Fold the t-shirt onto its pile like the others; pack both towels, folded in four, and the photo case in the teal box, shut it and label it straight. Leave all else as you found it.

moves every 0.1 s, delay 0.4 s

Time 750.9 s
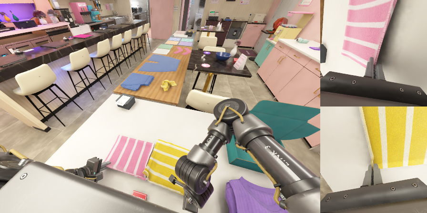C545 R530666263499600500528500596003e563574309 L427667300531578554482561423003e353585279 E515545

R499501501500500500515 L502499500501499501512
L501498501
R500501500500500500523 L500497502500500500511
L500497501
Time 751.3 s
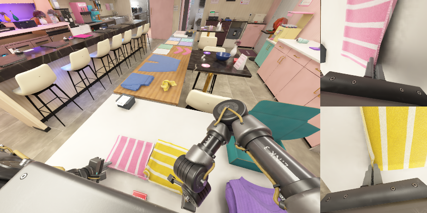C545 R529668264500600500528500596003e563575309 L429667299527580554480560422003e355590279 E515545

L500498501
R500500500 L501498500
hold
hold
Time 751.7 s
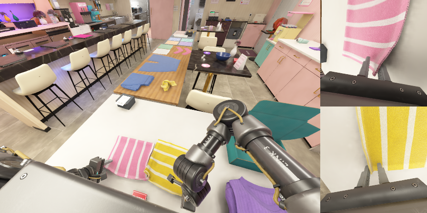C545 R529668264500600500528500596026e563575309 L429666300526579555481560422021e356592279 E515545

L500500500
hold
hold
hold
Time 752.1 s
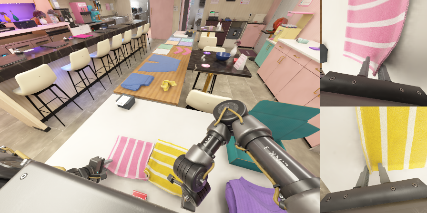C545 R529668264500600500528500596026e563575309 L430665300526579555481560422021e356592279 E515545

R499500500 L499500500
hold
L499500500
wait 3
R500498500 L500498500
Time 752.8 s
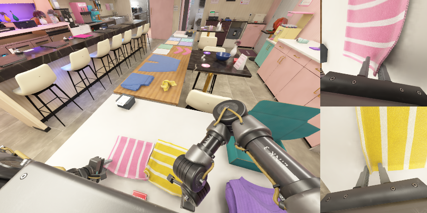C545 R529668264500600500528500596026e563575309 L429666300526579555481560422021e355591279 E515545

R500492500e499492500 L500492500e500491502
R500483500e499483500 L500483500e500482502
R500475500e499476500 L500475500e500475501
R501472500e499472501 L501472499e499474500
R500471500e498471501 L501471500e499474499
R500474500e499474500 L500474500e499475500
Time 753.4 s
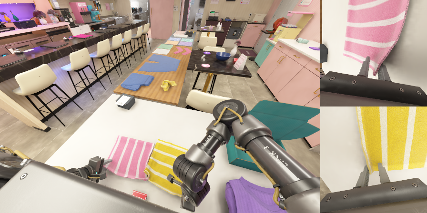C545 R529667264500600500528500596026e563575309 L429665300526579555481560422021e355591279 E515545

R500476500e500477500 L500477500e500476500
R500481500e501481499 L500481500e501477501
R500488499e502488499 L501488500e501483502
Re501496499 Le500493501
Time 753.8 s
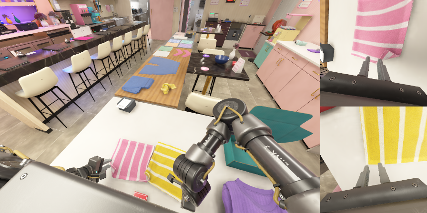C545 R529666265500600500528500596026e562573309 L429664300526579555481560422021e355590279 E515545

L500499500
hold
hold
hold
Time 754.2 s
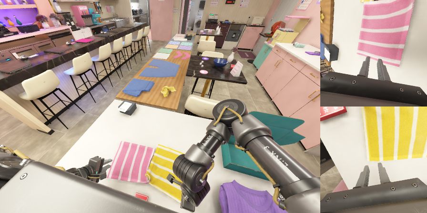C545 R529668264500600500528500596026e563575309 L429666300526579555481560423021e355591279 E515545

R506500509500501500505 L504502512496499503510
R511500518500502500500 L507505525493499507500
R514501522500502500509 L509505533491499509515
R512501519500501500500 L508503528492499507500
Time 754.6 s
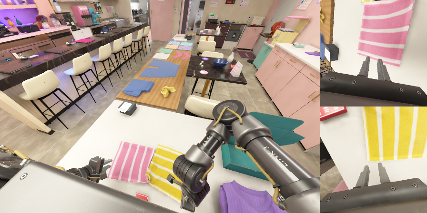C545 R529668264500600500528500596026e563575309 L429666300526579555481560422021e355591279 E515545

R509500515500501500500 L506502520494499504500
R506499511500501500500 L504502514495500503500
R506499511 L504502512494500503500e517474543
R507500513500501500503 L506501514493500503500
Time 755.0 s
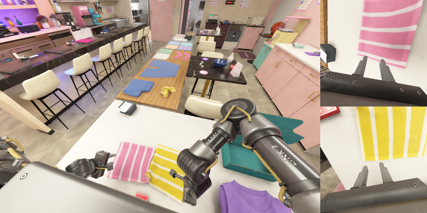C545 R532668270500600500530500595035e571573309 L432667308520585549477553418036e357588287 E515545

R510501517500501500500 L511501518492500504503
R511501519500501500500 L516501520491501504500e554478564
R512500521500501500503 L524500521490501505504e561485561
R513499523500502500500 L535500520488502505500e567493552
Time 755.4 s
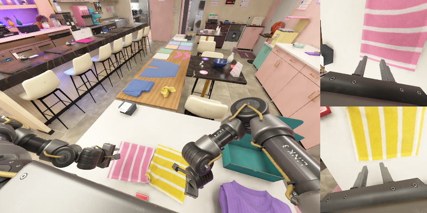C545 R535668275500600500531500595035e579571309 L434668316515589543476545414036e361578301 E515545

R513499525 L547500518488502505500e571499546
R513500526 L553500515488502505500e572498539
R512500526500501500500 L554500511489502505500
R510500526500502500500 L551500509490502504500
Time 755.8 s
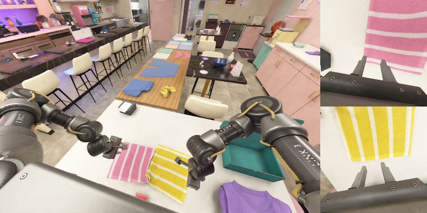C545 R539668282500600500532500595041e586569307 L440668323511594533473535410040e379569323 E515545

R508500525501502500500 L548500508491502503500
R507501525501502500500 L548501507492502502500
R506502525500502500500 L548502505493502501500
R507503526500502500500 L550504503494501501500e551502505
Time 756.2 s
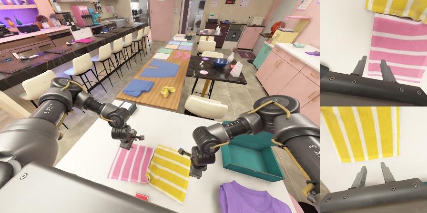C545 R544668293500600499534500594041e594566305 L460668330506598518468519407040e406569339 E515545

R508504525500502500500 L550504501495501502500
R508505524501502500500 L552504500496501502500
R506504519501502500500 L543504498496501501500
R503502510 L524502498498501500500
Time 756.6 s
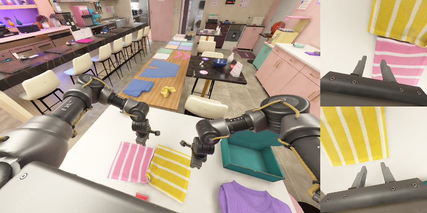C545 R547669303500600500537500593041e598565304 L479669333503600507465507406040e427569344 E515545

hold
R498499500500500500500
R499499500
hold
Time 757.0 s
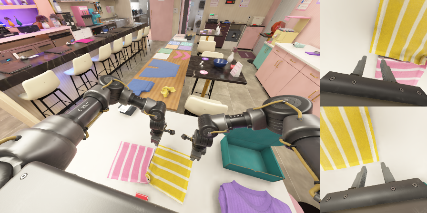C545 R550671312500600500539500592041e598565304 L498670333500600500464500407040e447570344 E515545

hold
hold
R500517498e496511500 L500517498500499500500
R499534496500501500500e493524499 L499534496
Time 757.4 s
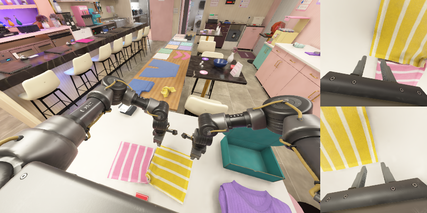C545 R551671313500600500540500592041e599565304 L501671333500600500464500407040e449571344 E515545

R500539496 L499539495500499500500
R501532498500501500500 L500531497
R501523499 L501523498
R500516498 L500516498
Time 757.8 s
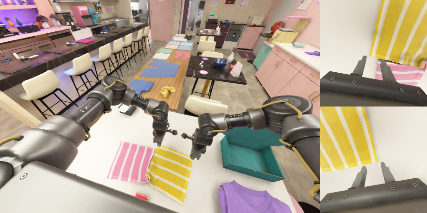C545 R551673313500600500540500592041e598566304 L501672333500600500464500407040e449572344 E515545

R499510499 L499510499
R499506500500500500494 L500507499500500500494
R499503499 L500504499
R499502498500501500490 L500501498500500500490
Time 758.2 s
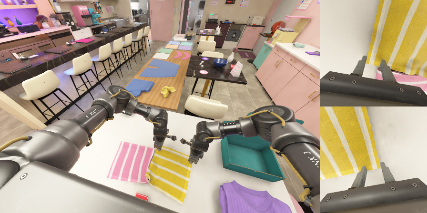C545 R551686312500600500541500591041e596576303 L501686331500600500465500406040e450582341 E515545

R499502497 L499501497500500500493
R499502497500500500496 L499501497500500500490
R499502496 L499501497500500500495
R499502496500500500495 L499501497500499500497
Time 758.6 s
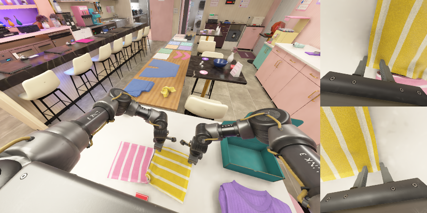C545 R551689312500600500541500591035e596578303 L501689331500600500465500406035e451584340 E515545

R499502496 L498501496e500500500
R499502496500500500494 L498501496500500500490e500497501
R499502496 L498501497500501500490e500500500
R499502496500500500494 L499501496500500500490e499501500
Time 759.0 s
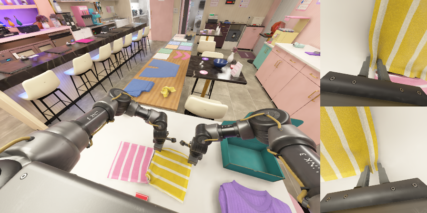C545 R550689311500600500541500591023e596579303 L500689330500600500465500406020e451584340 E515545

R498502495500500500494 L498502495499500500490
R498502495 L498501495500500500494
R498502495 L498501496500500500494
L498502498500500500494
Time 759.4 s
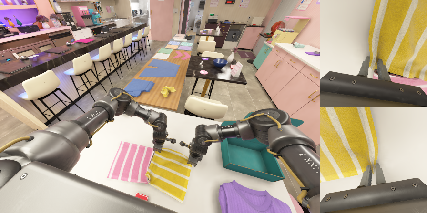C545 R550689310500600500541500591012e596579302 L500688329500600500465500406022e451584340 E515545

R500502498499500500490 L499501500499500500495
hold
hold
hold
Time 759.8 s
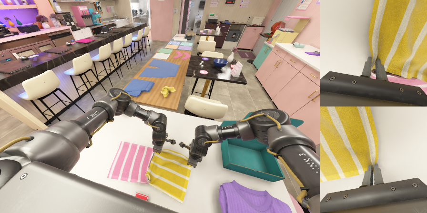C545 R549688308500600501541499591006e595579302 L499688327501600500465500406009e450584340 E515545

hold
R499491497500499500500 L498491498500502500500
R497480494 L497479496500504500500
R495472492500499500500 L497471494500504500500
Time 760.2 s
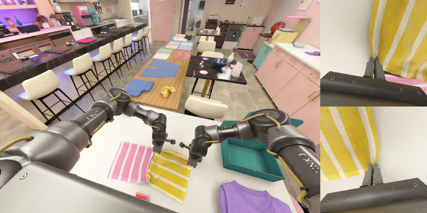C545 R549688308500600500541500591004e595579302 L499688327501600499465500406005e450584340 E515545

R494470490 L496469492500503501500
R492468487 L493469488
R491467484 L491468485e497478505
R489467481 L489468482500500500500e495477505
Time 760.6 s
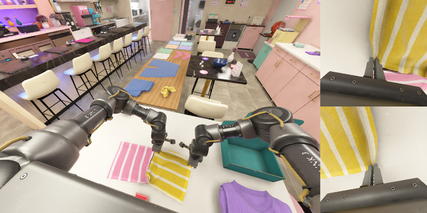C545 R548683306500600500540500592004e596577302 L498683326501600500462500407004e449582341 E515545

R487468480 L487468479e494477505
R487470479 L486469478e497479503
R486471478 L486470478
R486472477 L486472477
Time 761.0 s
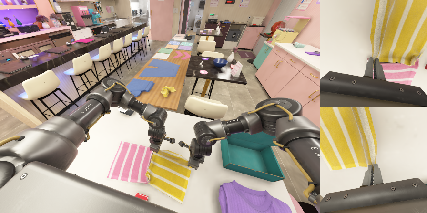C545 R545671301500600501540500592004e596569305 L496670321500600500461500408004e447573343 E515545

R486473476 L486473476e506473502
R486474476 L486474476e512467501
R485476476 L485476477e512472500
R486479479 L486479479e508480499
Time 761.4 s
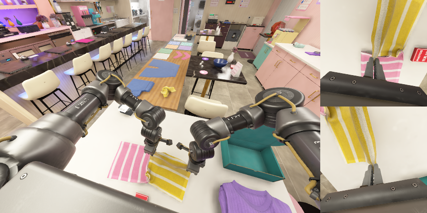C545 R539658292500600500540500592004e591560307 L490658313501600500461501408004e446565345 E515545

R487483483 L488483482e507483498
R489488487 L491488487e514471497
R494493492 L493493492e518467494
R500502502 L500501502
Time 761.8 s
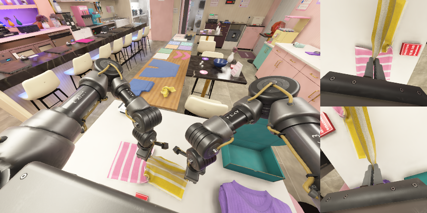C545 R533648283500600500540499592004e581552310 L484648303501600500461501408004e449554345 E515545

R506515510 L505514510
R509523518e519518499 L509523518
R510528520 L510528520
R510528518 L510529517
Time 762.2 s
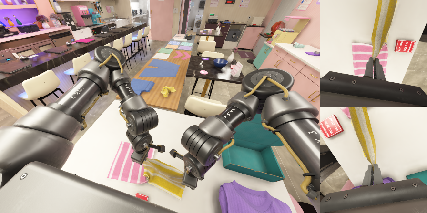C545 R530644279500600500540500592004e573547311 L481644299500600500461501408004e454543344 E515545

R510527513 L509528513
R510526509 L509526510
R509526507 L508525507
R506517505 L505516505
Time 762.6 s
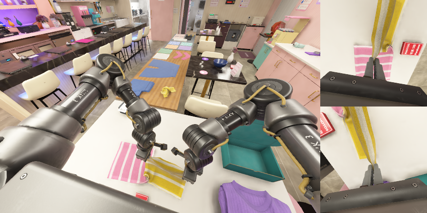C545 R533654285501600500540500592004e579555310 L484654305500600499461500408004e452550344 E515545

L502507502
hold
hold
hold
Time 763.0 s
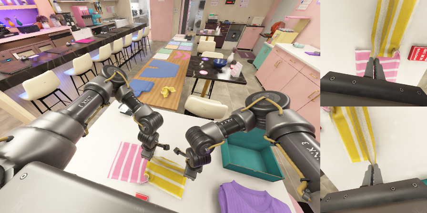C545 R537664289500600500540500592004e586564308 L488664309500600500461500408004e450560345 E515545

R500500500
hold
hold
R496506494 L498505495
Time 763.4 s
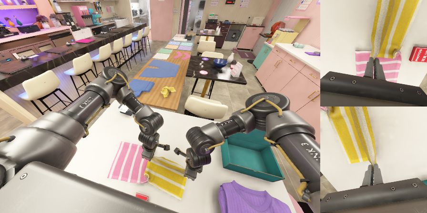C545 R537665289500600500540500592004e587566308 L488665309500600500461500408004e451561345 E515545

R493513488 L495511490
R492517485 L493514487
R493517486 L493515487
R493517486 L494515487
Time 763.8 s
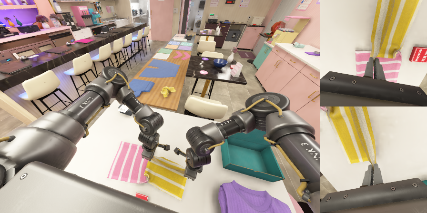C545 R537665289500600500540500592004e587566308 L488665309500600500461500408004e451561345 E515545

R494517486 L494516486e495527497
R494517486 L494516486e494528496
R494516487 L493516486
R494514488 L494515488
